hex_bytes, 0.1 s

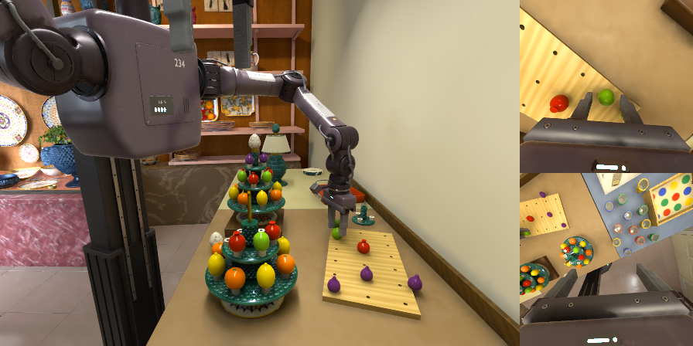R -46 -63 315, 0 100 0, -40 0 -92, 110. L 237 378 752, 0 100 0, -30 0 95, 50. Base. Camera 1290, -1 25 97, 100 2 0

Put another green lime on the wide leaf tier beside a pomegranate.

8048018018008008000007FD8028598008008008B1800800800
